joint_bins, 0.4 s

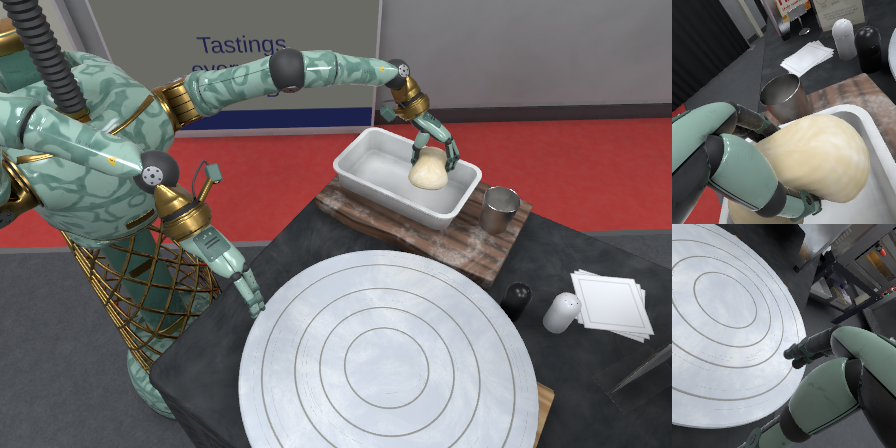R joints 154 -9 34 90 -45 -39 63, 446 2 208, 0 0 -100, 100 0 0, 81, tips 13 -10 103, 18 89 104, 3 90 105. L joints 119 24 -58 59 -97 55 130, 466 481 139, 14 -24 -96, -86 -50 0, 48, tips 13 -10 106, 17 -69 106, 4 -73 105. Torso joints 579. Camera 807 -167 775, -45 48 -75, 73 68 0

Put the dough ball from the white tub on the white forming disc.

128 128 128 129 128 128 128 255 128 128 128 128 128 128 128 128 128 128 128 128 129 128 128 128 62 128 123 127 128 135 127 128 133 128 128
